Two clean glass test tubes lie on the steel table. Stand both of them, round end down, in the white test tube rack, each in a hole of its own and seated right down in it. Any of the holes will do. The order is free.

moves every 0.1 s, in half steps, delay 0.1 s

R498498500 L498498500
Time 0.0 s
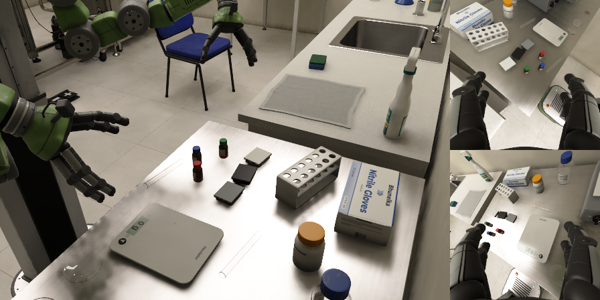C535 R449601391571567524498536407126t518426647i518574647m482574647r482426647e374620411 L502607520500574433402487485126t518574647i518426647m482426647r482574647e429584549

R510504492498506502500t500506500i500494500m500494500r500506500
R528514476492518506500t500512500i500489500m500489500r500511500
R551528457486534510500t500511500i500489500m500489500r500511500
R571542437480550512500t500509499i500489499m500489499r500511499
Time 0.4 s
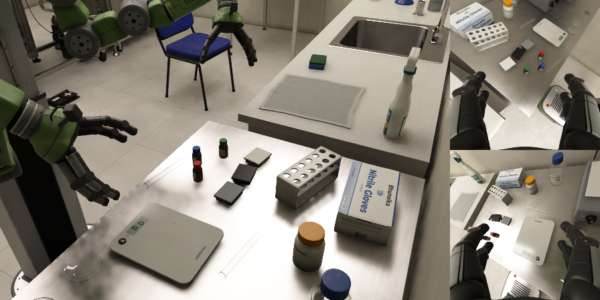C535 R454604387570570515488532406115t518435647i518565647m482565647r482435647e375620412 L502607520500574433402487485126t518574647i518426647m482426647r482574647e430584549

R575550425476558510500t500506500i500489500m500489500r500511500
R571550421474562506500t500505500i500489500m500489500r500511500
R563546419468564502500t500506500i500489500m500489500r500511500
R553544419464562498500t500507500i500496500m500496500r500504500
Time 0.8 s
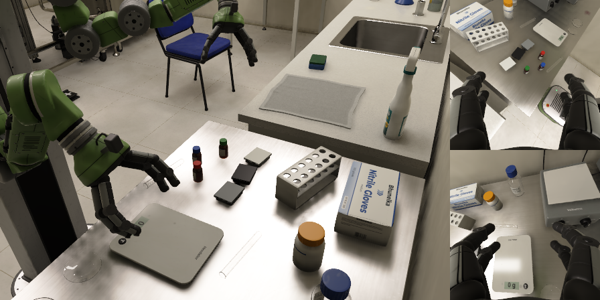C535 R470615370563573474448515416094t518443647i518553647m482553647r482447647e383620419 L503607520500574433402487485126t518574647i518426647m482426647r482574647e430584549

R549540425458556489500t500508500i500496500m500496500r500504500
R547534431450550483500i500499500m500499500r500501500
R555530445444536477500t500507501i500481499m500481499r500519499
R566526465440518471500t500499500i500498500m500498500r500502500
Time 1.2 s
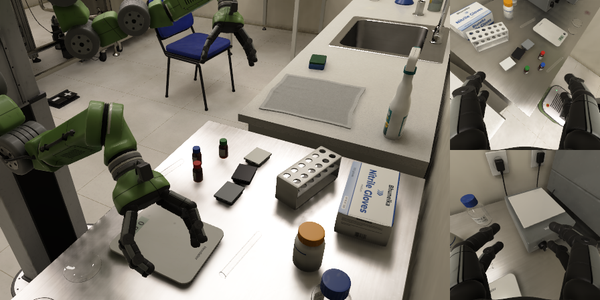C535 R481623352549553431419497441081t518451647i518548647m482548647r482452647e387620427 L502607520500574433402487485126t518574647i518426647m482426647r482574647e429584549

R582526497444492467500t500500499i500498500m500498500r500502500
R596528529454468469500t500501499i500507500m500507500r500493500 L496498500
R597536555470450476500t500502500
R589542573486442484500
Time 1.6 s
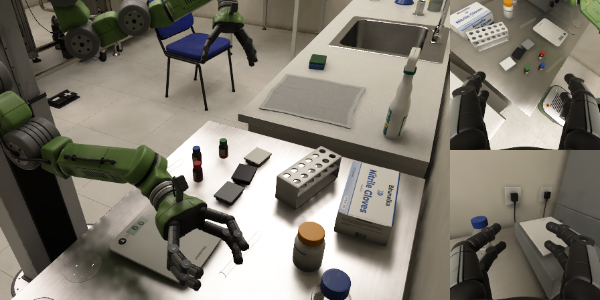C535 R501628353564514424424494435075t518453646i518544647m482544647r482456647e389620431 L503607520500574433402487485126t518574647i518426647m482426647r482574647e429584549

R565538569496450494500
R537526548502464500500
R520518534504474502500
R516514528504478502500
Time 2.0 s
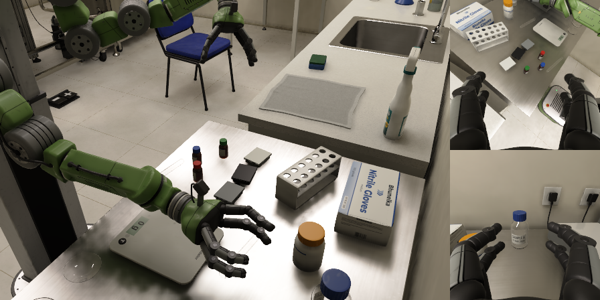C535 R515635367585510448448495415076t518454647i518545647m482545647r482455647e391619430 L502607520500574433402487485126t518574647i518426647m482426647r482574647e429584549

R518514528504480504500
R514510522502486502500e510490494
Re502510498
R496508504
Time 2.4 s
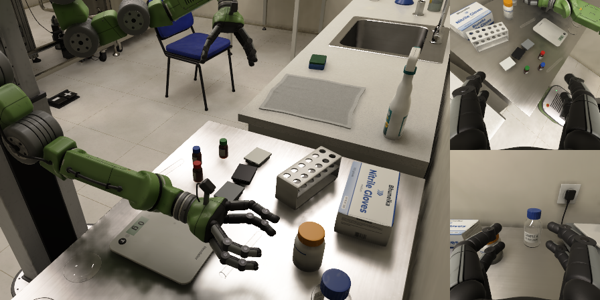C535 R518638373590512458458495409076t518454647i518546647m482546647r482455647e392615430 L502607520500574433402487485126t518574647i518426647m482426647r482574647e429583549

hold
hold
hold
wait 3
R494496498
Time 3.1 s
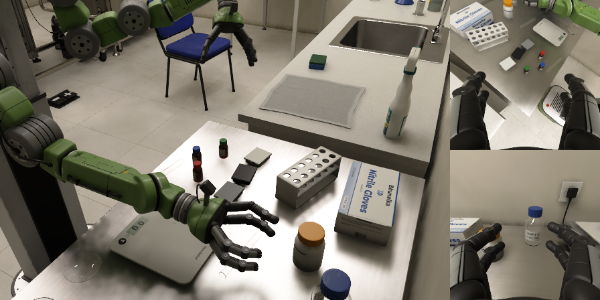C535 R518638373590512458459495409076t518454647i518546647m482546647r482455647e392617430 L502607520500574433402487485126t518574647i518426647m482426647r482574647e429584549

hold
hold
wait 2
R498492498500500498500
R500482498498500496500
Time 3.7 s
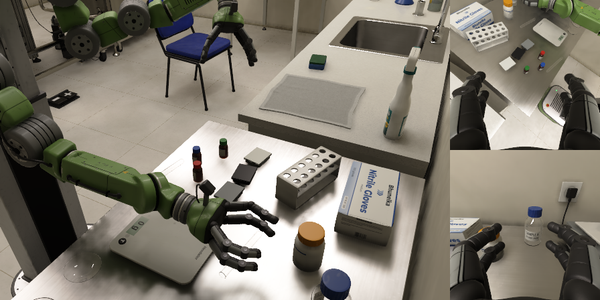C535 R518638373590512458458495409076t518454647i518546647m482546647r482455647e391617430 L502607520500574433402487485126t518574647i518426647m482426647r482574647e429584549

R504472496496498492500
R508462498494496488500
R510454500492494486500
R514450504492492486500
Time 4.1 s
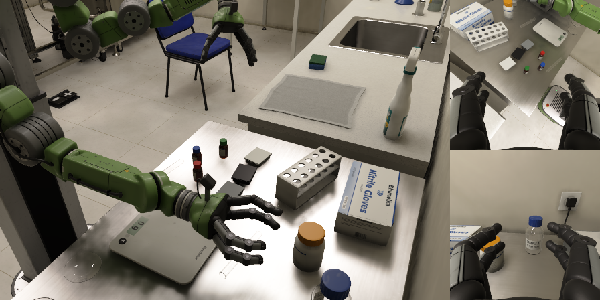C535 R520631373591505460460495409076t518454647i518546647m482546647r482455647e393616429 L502607520500574433402487485126t518574647i518426647m482426647r482574647e429584549

R518446512492488486500e516484490
R520446522492482486500
R522448532494476488500
R523456542494470494500
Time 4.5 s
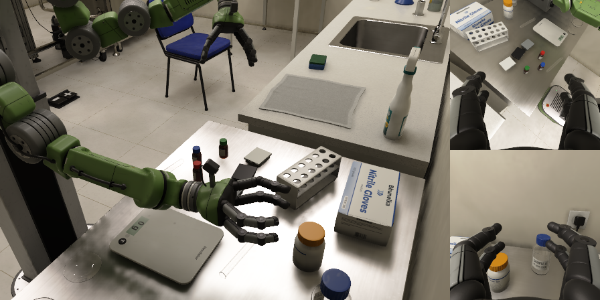C535 R526620377595493470469493405076t518454647i518546647m482546647r482455647e396613427 L502607520500574433402487485126t518574647i518426647m482426647r482574647e429584549

R523468552496466500500
R519482556498464506500
R515500556502464516500
R507518554504466526500
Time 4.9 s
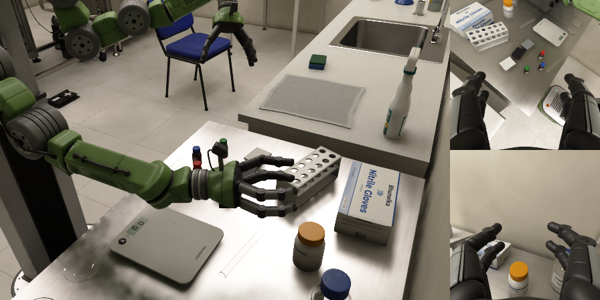C535 R531615389600494494494491401076t518454647i518546647m482546647r482454647e399608425 L502607520500574433402487485126t518574647i518426647m482426647r482574647e429584549

R499536548506470534500e512470488
R490550536505476542500
R478556520505484548500
R468564506505492552500
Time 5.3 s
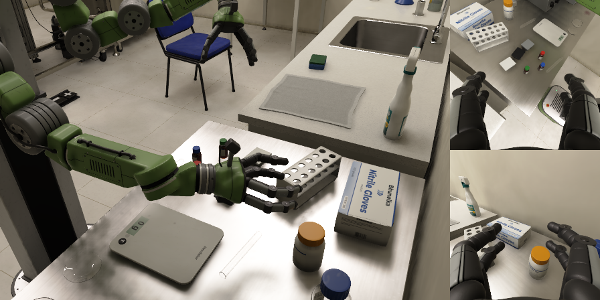C535 R531625399597521515516495401076t518454647i518546647m482546647r482454647e401604423 L503607520500574433402487485126t518574647i518426647m482426647r482574647e429583549

R460562491505500554500
R452558477503508552500
R446552467501516550500
R442544463499520546500
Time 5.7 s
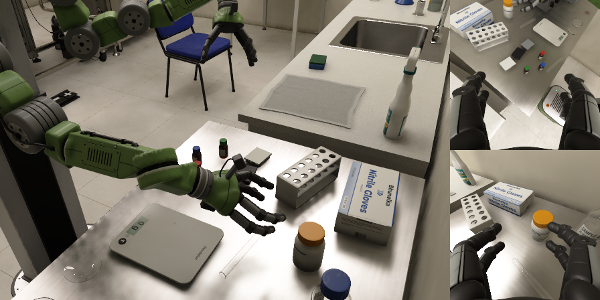C535 R522640396582556514514504401076t518454647i518546647m482546647r482454647e401602422 L503607520500574433402487485126t518574647i518426647m482426647r482574647e429584549

R445534461497520540500
R449526461496520534500
R456516463496520526500
R464510472496516520500
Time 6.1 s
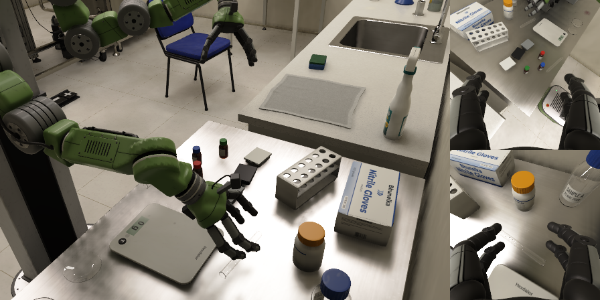C535 R511648386564577500497503400076t518454647i518546647m482546647r482454647e401602421 L502607520500574433402487485126t518574647i518426647m482426647r482574647e429583549

R474506482496510514500
R484500490498506508500e508406496
Re506406496
Re504412498
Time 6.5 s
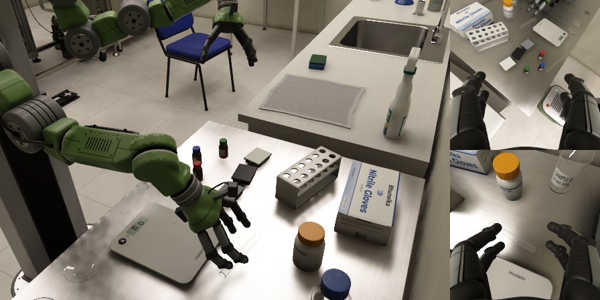C535 R507649382557582495491500400076t518454647i518546647m482546647r482454647e401601421 L502607520500574433402487485126t518574647i518426647m482426647r482574647e429584549

Re502416500
Re502416500
hold
hold
R492518500500502500500
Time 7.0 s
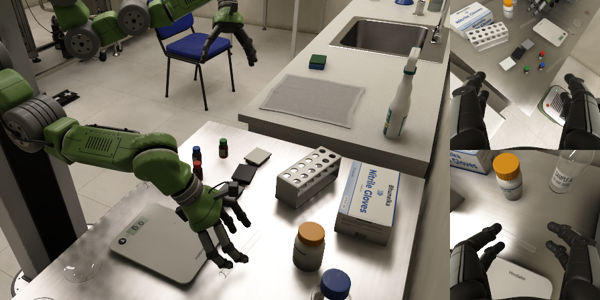C535 R506649382557582495490500400076t518454647i518546647m482546647r482454647e401601421 L503607520500574433402487485126t518574647i518426647m482426647r482574647e429583549

R494538500
R494550500500502500500
R494548500
R494542502
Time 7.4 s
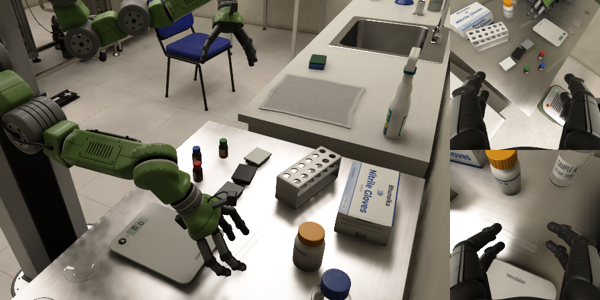C535 R506656382557582494489500401076t518454647i518546647m482546647r482454647e401602421 L502607520500574433402487485126t518574647i518426647m482426647r482574647e429584549

R494532500
R496520500
R496510500
R496502502
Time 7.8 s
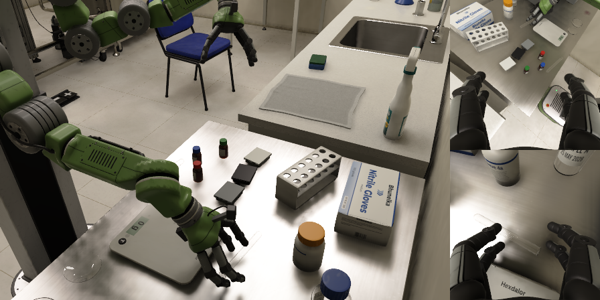C535 R506664382557582494489500401076t518454647i518546647m482546647r482454647e401601421 L502607520500574433402487485126t518574647i518426647m482426647r482574647e429584549

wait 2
Rr500499500
Rt500503500i500497500m500497500r500503500
R496500500t500508500i500492500m500492500r500509500
R496498500t500511500i500488500m500488500r500512500
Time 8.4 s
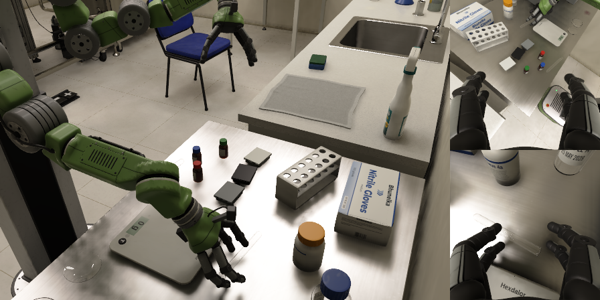C535 R506664382557582494489500401075t518454647i518545647m482546647r482455646e402601421 L502607520500574433402487485126t518574647i518426647m482426647r482574647e429584549

Rt500512500i500488500m500488500r500512500
Rt500512500i500488500m500488500r500512500
Rt500512500i500488500m500488500r500512500
Rt500513500i500488500m500488500r500512500
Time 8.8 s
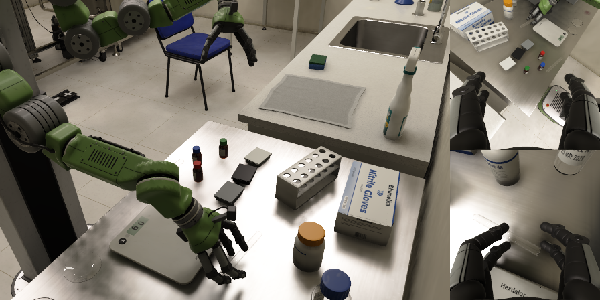C535 R506664382557582494489500401049t518468647i518532647m482534647r482467647e402601421 L503607520500574433402487485126t518574647i518426647m482426647r482574647e429584549

Rt500504500i500496500m500495500r500504500
Ri500499500m500488501r500512501
Rm500479493r500521493
hold
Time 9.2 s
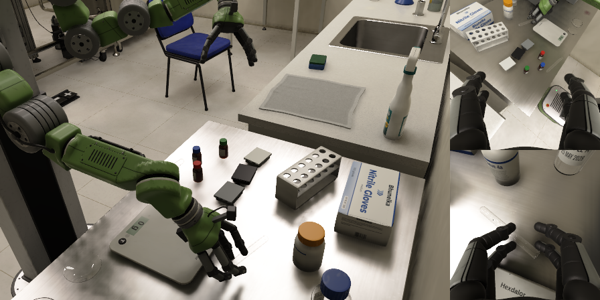C535 R506664382557582494489500401031t518477647i518524647m482524647r482476647e402601421 L502607520500574433402487485126t518574647i518426647m482426647r482574647e429584549

Rm500485493
hold
hold
Rm499490496
hold
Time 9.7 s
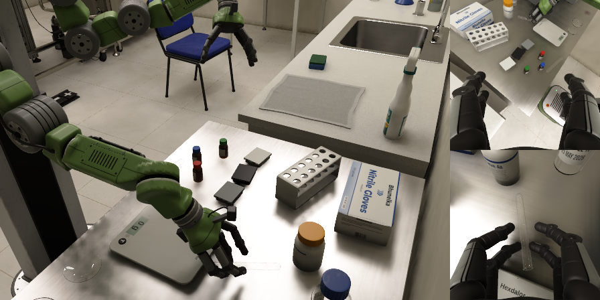C535 R506665382557582494489500401032t518476647i518524647m482514644r482486644e402601421 L503607520500574433402487485126t518574647i518426647m482426647r482574647e429583549

hold
R496486500
R496472500
R494452502498500500500e494514504
R492436504496494502500e496512502
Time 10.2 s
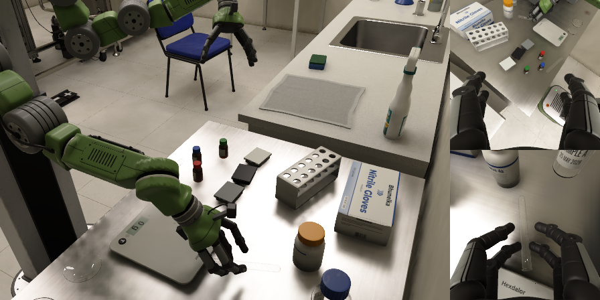C535 R506662382557582494489500401032t518476647i518524647m482514644r482487644e401602421 L503607520500574433402487485126t518574647i518426647m482426647r482574647e429583549

R490440506484476508500e506496500
R488454506470458516500e512484500
R490470510462448517500
R494482512462446517500
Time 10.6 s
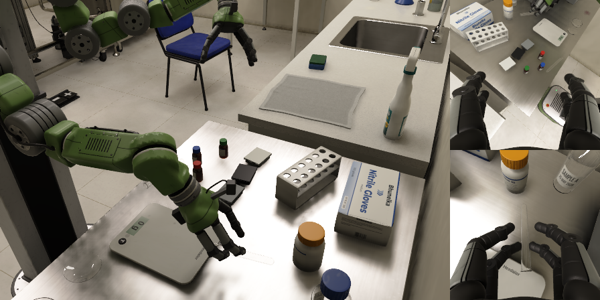C535 R504650383553584492506487401032t518476647i518524647m482514644r482487644e401603422 L502607520500574433402487485126t518574647i518426647m482426647r482574647e429584549

R500484512462446515500
R506476514462444511500
R510472520462444509500
R514468524460444507500
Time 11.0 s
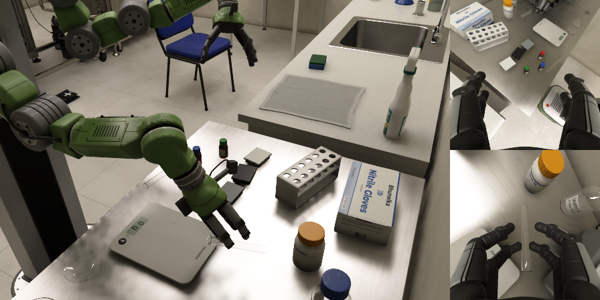C535 R505646386548587488547462420032t518476647i518524647m482514644r482487644e404602424 L503607520500574433402487485126t518574647i518426647m482426647r482574647e429584549

R522464528460444505500
R526462530460446503500
R530456534458446501500
R533454540458446499500
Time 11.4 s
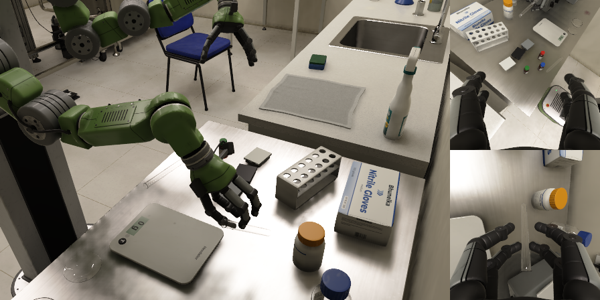C535 R510639392551584482575446461032t518476647i518524647m482514644r482487644e406601429 L502607520500574433402487485126t518574647i518426647m482426647r482574647e429584549

R535454546458446499500
R535452548458446497500
R537454552456446495500
R537456558456448495500
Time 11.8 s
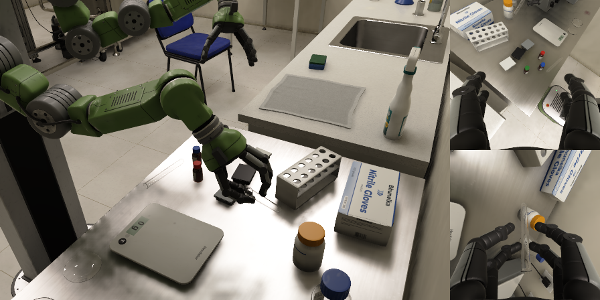C535 R518629401560577479580441512032t518476647i518524647m482514644r482487644e408601434 L503607520500574433402487485126t518574647i518426647m482426647r482574647e429584549

R535458562456448493500
R535460564456448493500
R533468568454448495500
R529474568454448495500
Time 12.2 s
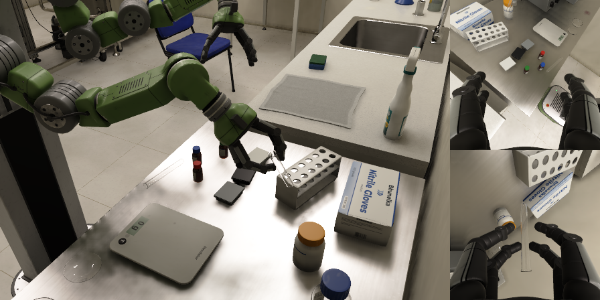C535 R527620415571567481563451560033t518476647i518524647m482514644r482487644e409601440 L503607520500574433402487485126t518574647i518426647m482426647r482574647e429584549

R525484570454448495500
R521490568454450495500
R515502558460456497500
R509510548466464500500
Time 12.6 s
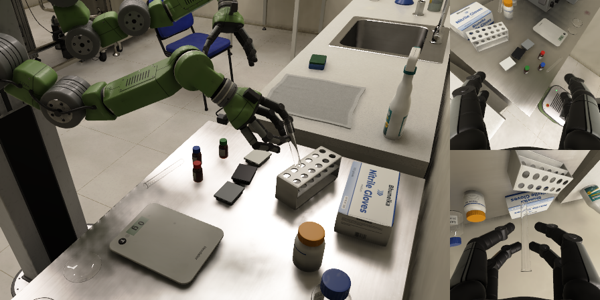C535 R534616431580559488531477592033t518476647i518524647m482514644r482487644e410601446 L503607520500574433402487485126t518574647i518426647m482426647r482574647e429584549

R504522532478476500500
R500530518488486500500
R498522506
R496510500498498498500
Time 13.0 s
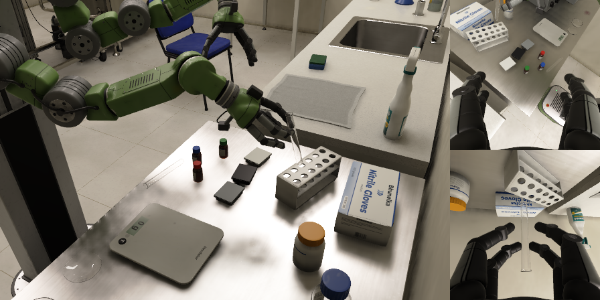C535 R536621439582558493512494599033t518476647i518524647m482514644r482487644e409603448 L503607520500574433402487485126t518574647i518426647m482426647r482574647e429584549

hold
hold
hold
hold
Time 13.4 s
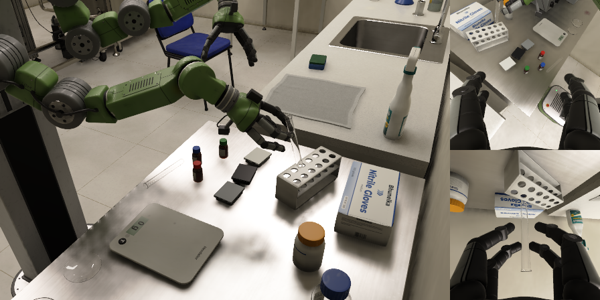C535 R536622439582557493511495599033t518476647i518524647m482514644r482487644e408604448 L502607520500574433402487485126t518574647i518426647m482426647r482574647e429584549

R498502500502500508500
R496506500504500516500
R496506500502500518500
R496508500502498518500
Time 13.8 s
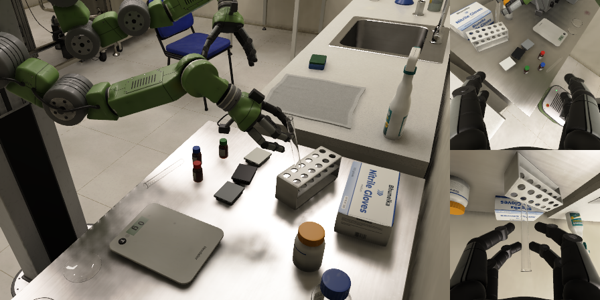C535 R536623439579562494512495599033t518476647i518524647m482514644r482487644e410601448 L502607520500574433402487485126t518574647i518426647m482426647r482574647e429584549

R496506500
R494506498
R494512500
R496518500
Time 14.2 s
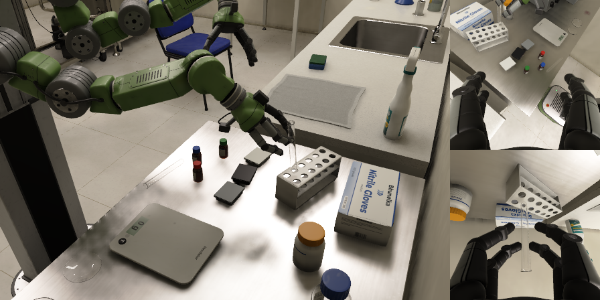C535 R535626440573568495511495599033t518476647i518524647m482514644r482487644e413596448 L503607520500574433402487485126t518574647i518426647m482426647r482574647e429584549

R496530500
R496536498
R492554498
R496558498
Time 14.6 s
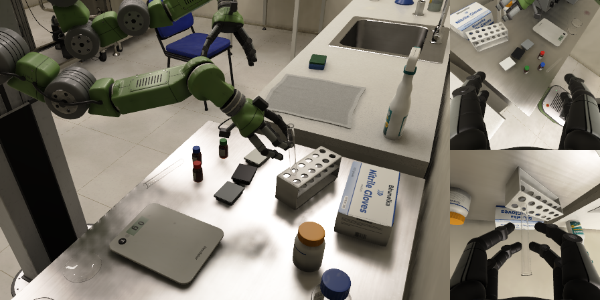C535 R535630440574567495511495599033t518476647i518524647m482514644r482487643e412597448 L502607520500574433402487485126t518574647i518426647m482426647r482574647e429584549

R496558500
R496550500
R494542500
R494532500
